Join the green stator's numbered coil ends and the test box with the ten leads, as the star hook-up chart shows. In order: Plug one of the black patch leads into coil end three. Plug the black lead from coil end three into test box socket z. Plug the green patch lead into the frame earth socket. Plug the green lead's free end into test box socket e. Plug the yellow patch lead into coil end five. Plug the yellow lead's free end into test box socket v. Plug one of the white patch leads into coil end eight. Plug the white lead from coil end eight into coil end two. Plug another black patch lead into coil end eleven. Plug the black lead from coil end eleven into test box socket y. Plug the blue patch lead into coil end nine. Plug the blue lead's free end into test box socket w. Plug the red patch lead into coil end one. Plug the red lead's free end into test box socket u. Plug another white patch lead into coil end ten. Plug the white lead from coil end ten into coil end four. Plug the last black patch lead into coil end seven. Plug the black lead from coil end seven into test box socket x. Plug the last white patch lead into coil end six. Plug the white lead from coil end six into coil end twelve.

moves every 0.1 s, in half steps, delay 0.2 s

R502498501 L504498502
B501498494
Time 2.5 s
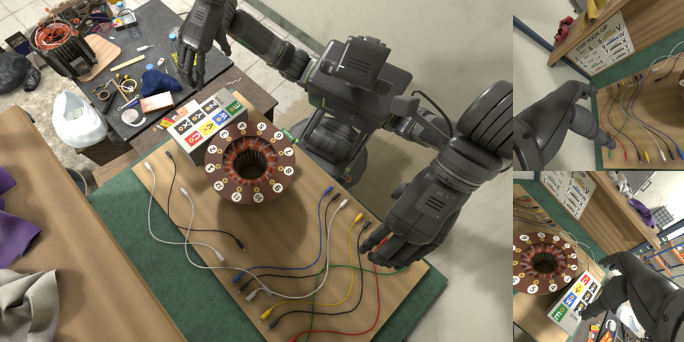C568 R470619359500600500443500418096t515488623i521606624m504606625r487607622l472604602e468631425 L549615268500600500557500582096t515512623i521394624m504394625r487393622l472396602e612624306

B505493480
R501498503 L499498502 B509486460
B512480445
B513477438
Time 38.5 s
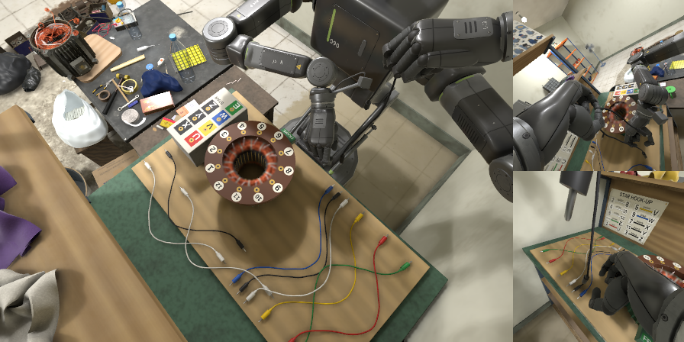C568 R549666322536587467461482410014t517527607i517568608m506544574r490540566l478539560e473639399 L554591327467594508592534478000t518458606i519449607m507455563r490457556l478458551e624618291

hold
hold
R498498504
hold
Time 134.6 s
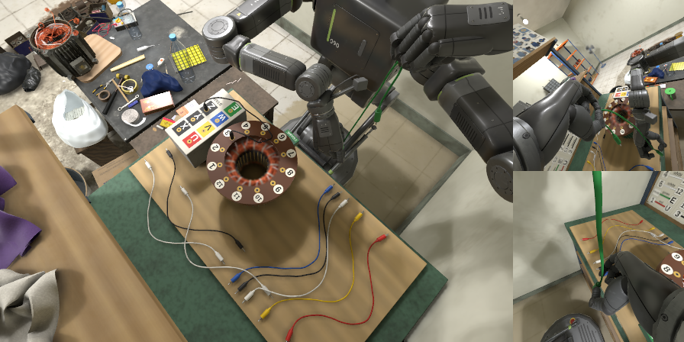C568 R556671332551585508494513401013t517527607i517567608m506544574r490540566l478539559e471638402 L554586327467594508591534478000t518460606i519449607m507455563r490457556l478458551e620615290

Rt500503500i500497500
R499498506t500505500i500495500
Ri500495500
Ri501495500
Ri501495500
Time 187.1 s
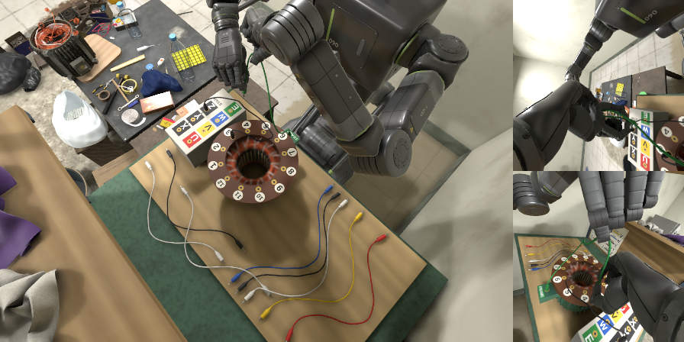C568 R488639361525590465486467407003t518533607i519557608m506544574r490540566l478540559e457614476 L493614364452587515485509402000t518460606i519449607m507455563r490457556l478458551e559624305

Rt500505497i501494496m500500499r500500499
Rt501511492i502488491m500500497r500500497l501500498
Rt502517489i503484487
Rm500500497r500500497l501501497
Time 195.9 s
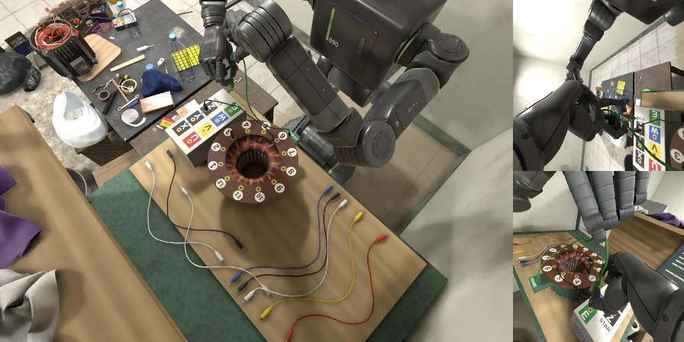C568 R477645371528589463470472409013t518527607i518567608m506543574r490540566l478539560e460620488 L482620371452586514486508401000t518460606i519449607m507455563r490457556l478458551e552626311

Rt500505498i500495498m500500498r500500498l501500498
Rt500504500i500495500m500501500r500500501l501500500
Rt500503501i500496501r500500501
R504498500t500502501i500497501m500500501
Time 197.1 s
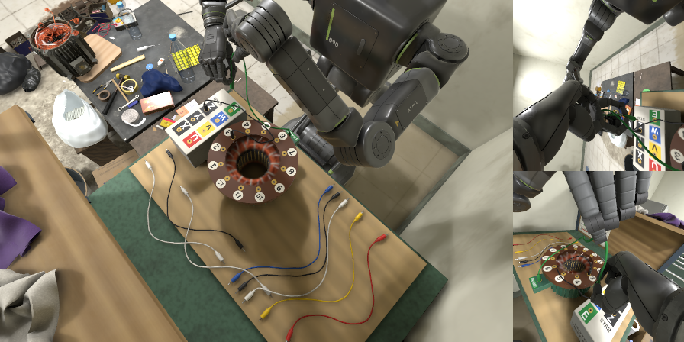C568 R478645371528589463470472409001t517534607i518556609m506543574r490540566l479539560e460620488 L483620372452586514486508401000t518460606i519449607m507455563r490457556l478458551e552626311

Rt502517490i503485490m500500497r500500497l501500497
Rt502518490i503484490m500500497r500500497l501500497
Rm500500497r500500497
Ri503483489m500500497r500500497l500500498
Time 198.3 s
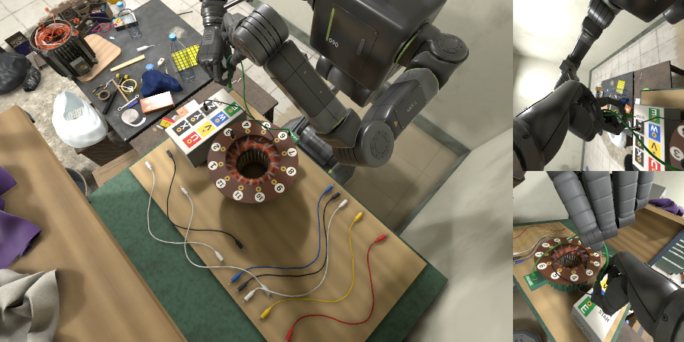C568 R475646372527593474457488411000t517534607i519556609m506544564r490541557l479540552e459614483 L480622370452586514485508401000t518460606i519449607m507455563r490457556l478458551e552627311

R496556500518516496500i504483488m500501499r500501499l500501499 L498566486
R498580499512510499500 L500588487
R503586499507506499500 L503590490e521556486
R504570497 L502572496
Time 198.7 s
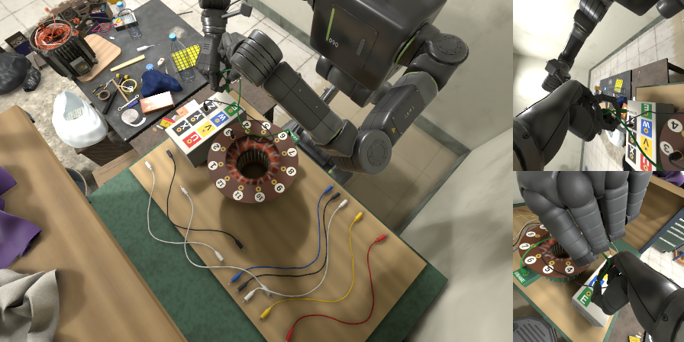C568 R473654372528595483447500415001t517534607i518556609m506545563r490542556l478541551e458613479 L479633367451586514486508401000t518460606i519449607m507455563r490457556l478458551e553632310

R503548495 L503548495
R500534491 L501532494
R500514491 L500514491
R499502493t503519489i504482488r500501500 L500504491
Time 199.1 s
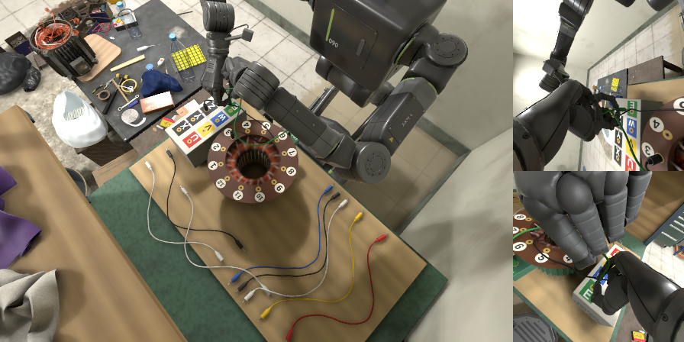C568 R473667371528595484446502416001t517534607i518556609m506545563r490542556l478542551e457618477 L479647365451586514485508401000t518460606i519449607m507455563r490457556l478458551e556642308

hold
hold
hold
R503502499496500500500 L503502499
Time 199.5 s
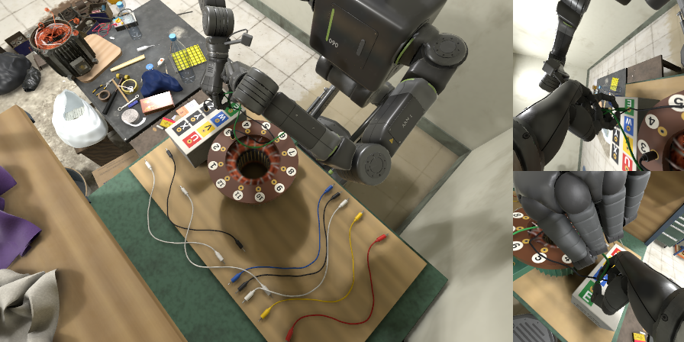C568 R473669370528595484446502416001t517534607i519556609m506545563r490543556l478542551e456619476 L478648364451586514485508401000t518460606i519449607m507455563r490457556l478458551e557644308

R504506500493500501500e503504508 L503510499
R504512500493500501500e503504508 L503518499
R503510499 L504520500
R502508501 L504514500
hold
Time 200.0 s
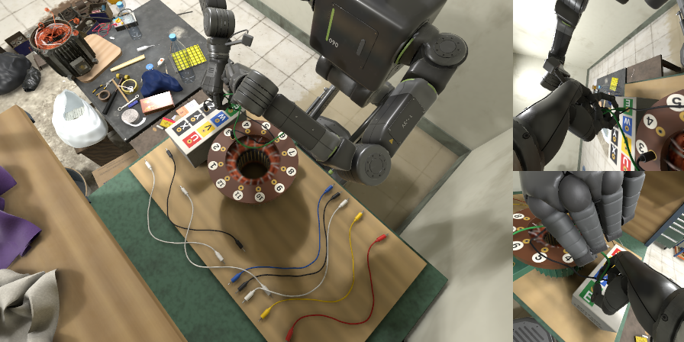C568 R473671370528594480446498416001t517534607i519556609m506545563r490543556l478542551e456620477 L478651364452586514486508401000t518460606i519449607m507455563r490457556l478458551e558645308

hold
hold
R503506499t504526482i506476481
R504512500t504528479i506474478
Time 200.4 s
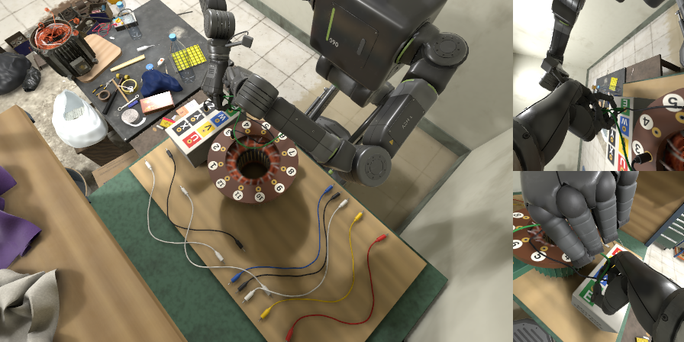C568 R473671370528594480446498416001t517534607i519556609m506545563r490543556l478542551e456620478 L479652364451586514486508401000t518460606i519449607m507455563r490457556l478458551e558646308

R504516500
R504518502i507474477
R504522505
R504520505t505528479
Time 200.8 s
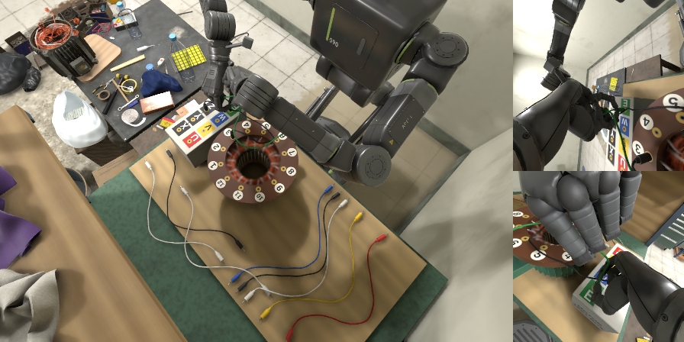C568 R473672370527594480446498416001t517535607i519556609m506545563r490543556l478542551e456621478 L479652364451586514486508401000t518460606i519449607m507455563r490457556l478458551e558646308

R504520505
hold
hold
R504518502
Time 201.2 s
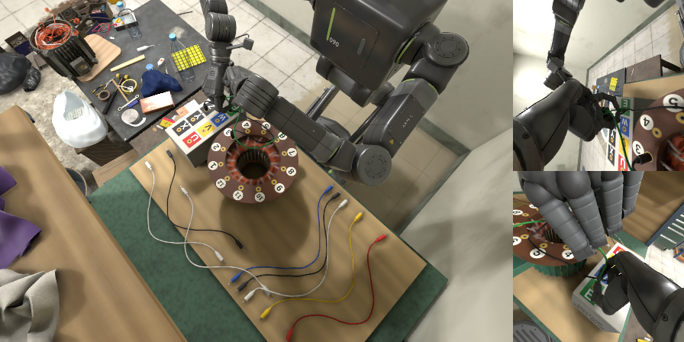C568 R473674370527594479446497416001t517536606i518557609m506545563r490543556l478542551e456622478 L479652364451586514486508401000t518460606i519449607m507455563r490457556l478458551e558646308

R504516502
R503504499
R503494499
R503492499
R503492499
Rt504524483i506475481r500500499
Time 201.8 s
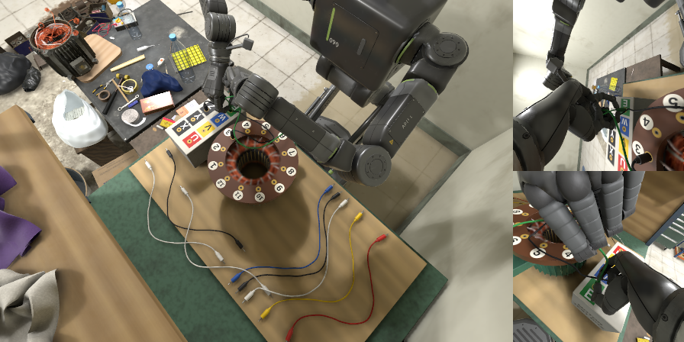C568 R473674370528594480446498416001t517536607i518557609m506545563r490543556l478542551e456621478 L478652364452586514486508401000t518460606i519449607m507455563r490457556l478458551e558646308

Rt503521486i505478485m500501498r499501498l500501499
Rt502517489i504482488
Rt502516491i503483490m500500499
R503492499
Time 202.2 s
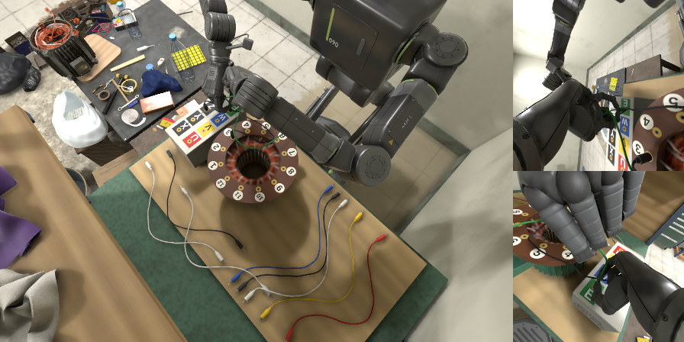C568 R473673370528594480446498416001t517535608i518556610m506545562r490543555l478542551e456621478 L478652364452586514485508401000t518460606i519449607m507455563r490457556l478458551e558646308

Ri503484489m500499501r500500501l501499500
hold
Rt503518489i503482487m500500501l501499501
Rt503516490i503484488
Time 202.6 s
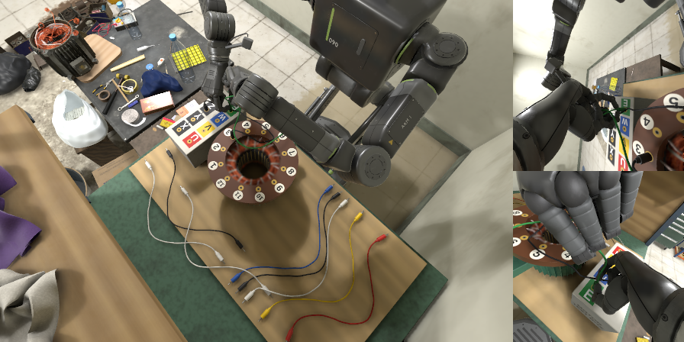C568 R473673370528594480446498416000t516535608i519555611m506545561r489544555l478543550e456621478 L478652364452586514485508401000t518460606i519449607m507455563r490457556l478458551e558646308

hold
R504498500
R504506502
R504512502
R505518503t504519488i504481486
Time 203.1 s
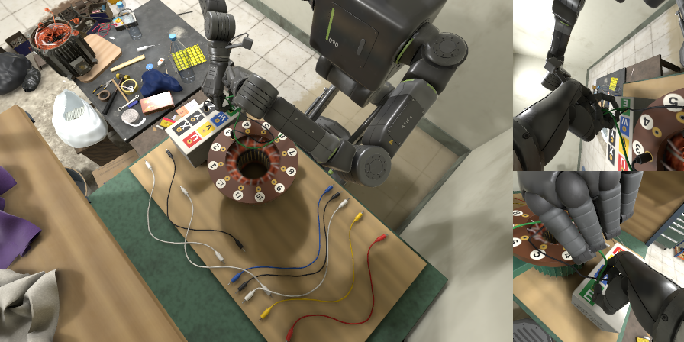C568 R473673370528594480446498416000t516535608i518556610m506545562r490544556l478542551e456621478 L478652364452586514486508401000t518460606i519449607m507455563r490457556l478458551e558646308

R504520505t504522486i505479484
Rt504525484i505477482
Rt505527482i506475480
R505518503t505529479i506473477
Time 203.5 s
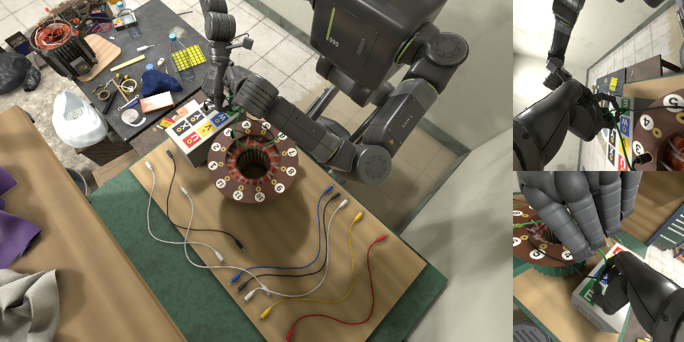C568 R473673370527594479446497416001t516535607i519556610m506545562r490544556l478542551e456622478 L479652364451586514486508401000t518460606i519449607m507455563r490457556l478458551e558646308

Rt506530478i507472476
R505512503t505528481i506474479m500499501r500499501l500500501
R504504500t503519489i503483488m500499505l501499503
R505498498t501503497i500499496m500498508r500497507l501498507
R505498498t501492499i499511498m500500506r500498509l501498505
Rt501489500i498514498m500500504r500498508
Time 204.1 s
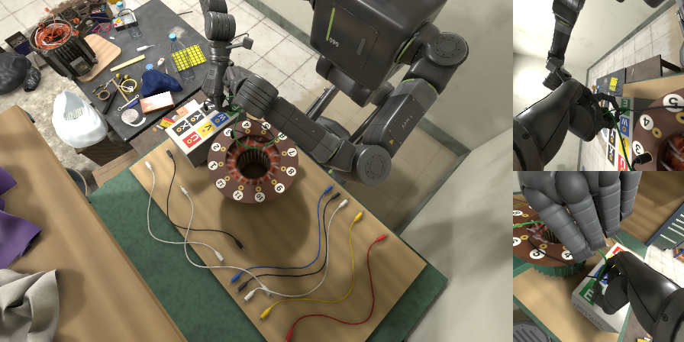C568 R473673370527594480446498416000t516535607i519556610m506544564r490543557l478541552e456622478 L479652364452586514486508401000t518460606i519449607m507455563r490457556l478458551e558646308

Rt501488501m500500502r500500506l500500502
R502498501t500496500i499504500m500500504r500500504
Rm500500504l500500502
Rt500502499i500498500
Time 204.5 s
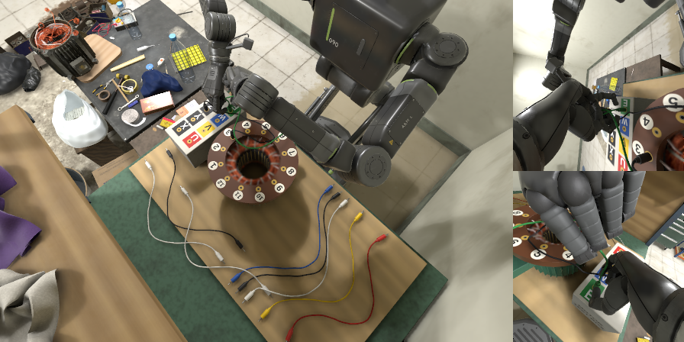C568 R473673370528594480446498416016t517526607i517568608m506544571r490540566l479539557e456622477 L479652364451586514485508401000t518460606i519449607m507455563r490457556l478458551e558646308

Rt500501500i500499500
R495494504500498500500r501500500
R483484516500494500500r501500499
R472476524503490499500
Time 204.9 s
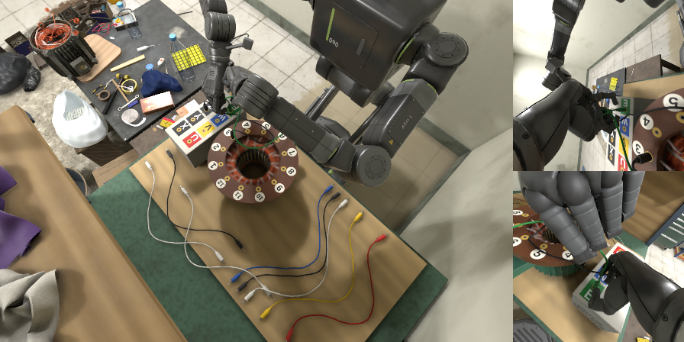C568 R473673370528594480446498416015t517526606i517568608m506544574r490540568l478539559e456622477 L478652364452586514486508401000t518460606i519449607m507455563r490457556l478458551e558646308

R467474528503490499500r500500498
R475480521501492498500
hold
R497496501
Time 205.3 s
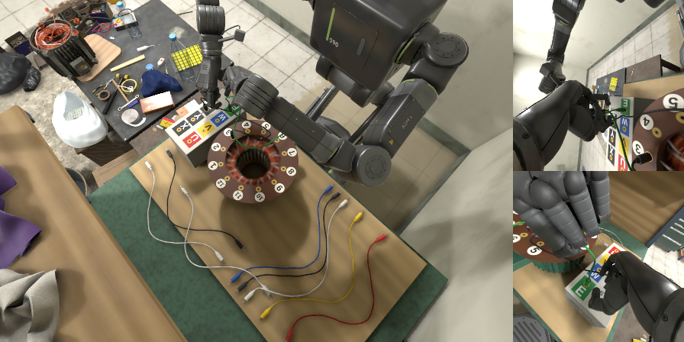C568 R468670374529594483451500413015t517526607i517568608m506544574r491540567l478539559e458621482 L479652364451586514486508401000t518460606i519449607m507455563r490457556l478458551e558646308

hold
hold
Rr499501500
R503486504 Lt501486491i503513491m500500501r500500501
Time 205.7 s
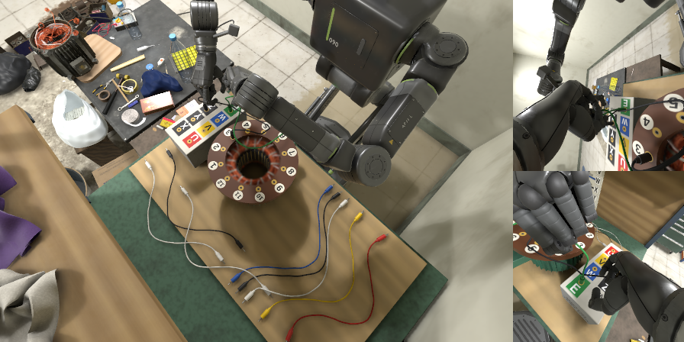C568 R466668375530594483452500412015t517526607i517568608m506544574r490540566l478539559e459621484 L479652364452586514486508401000t518460606i519449607m507455563r490457556l478458551e558646308

R502466510e506484510 Lt500497496i501502496m500501505r500502503l501501503e500502500
R501442516 Lt499509500i498488500m499501510r500501505l501502507
R502424522 Lt499514501i498484500m499500507r500502505l500502505
R502412526 Lt500515503i498484501m500500503
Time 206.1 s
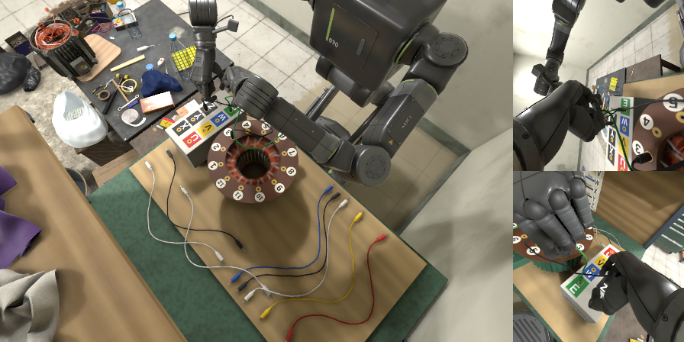C568 R466664377530594483452500412015t517526607i517568608m506544574r490541566l478539559e459620485 L478652364452586514486508401000t518461606i519447607m507456566r490458558l479459553e558646308

R500410525 Lt500508501i499492500m500500502r500500502l500500502
R500418522 L507488495t500502499i500498500m500500503r500500502
R501434516 L515472485t500499499i500501500m500500503r500500502
R502456513 L522454475r500500502l500500501
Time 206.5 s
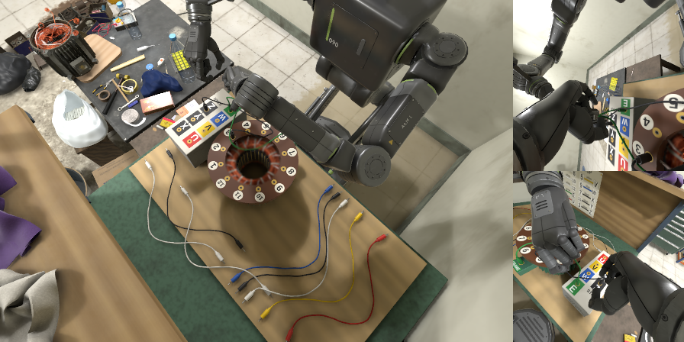C568 R465647382530594483452499412015t517526607i517568608m506544574r490541566l478539559e461617489 L479652364452586514485508401016t517475607i517431607m506456572r490459562l478461558e558646308

R503478506 L530442468r500500502
L531442467
R503498499 L529448470l501501501
L519466481
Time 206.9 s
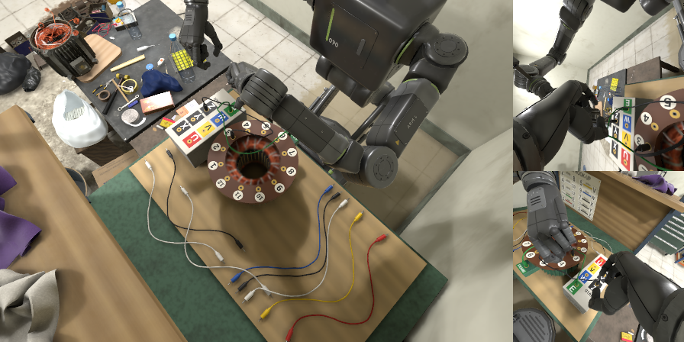C568 R465640384530594483452500412015t517526607i517568608m506544574r490541566l478539559e462615490 L484641358451586514486508401014t517474607i517432607m506456574r490459565l478460559e561641305

L512482490
hold
hold
hold
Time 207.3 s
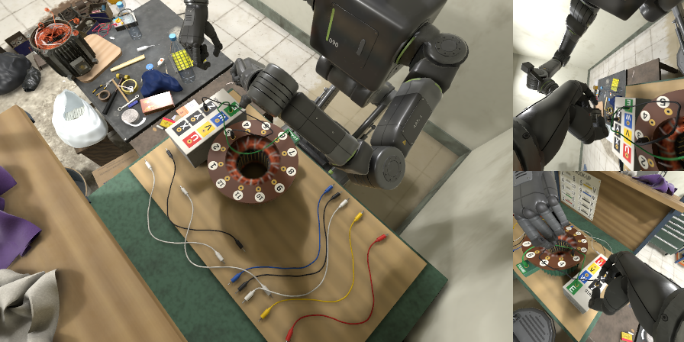C568 R465640384530594483452500412015t517526607i517568608m506544574r490541566l478539559e462615490 L486637356451586514486508401014t517474607i517432607m506456574r490459566l479461560e562639303

hold
hold
R503500499
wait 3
L518496478502488496500
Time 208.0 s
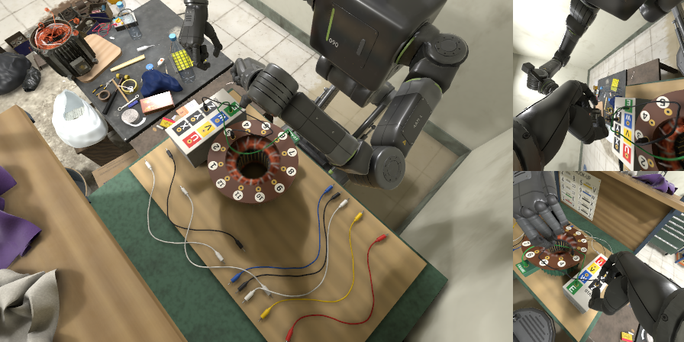C568 R465640384530594483452500412015t517526607i517568608m506544574r490541566l478539559e462615490 L486637356452586514486508401014t517474607i517432607m506456574r490459566l479461560e562639303

L536494453504478493500e550500470
L550492434506468492500e571500458
R509498496 L558492429507466490500
R529500488 L559492427508464489500
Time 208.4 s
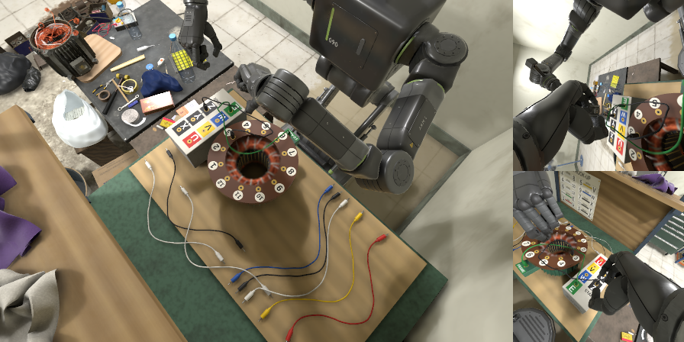C568 R465640384530594483452500412015t517526607i517568608m506544574r490541566l478539559e462615490 L492636348453588510499511401014t517474606i517432607m506456574r490459566l479461560e570639298

R554498479e496480482 L557490426508464489500
R579498469 L556492428507464488500
R596498462 L557492426506462489500
R603500459 L556492428506464489500
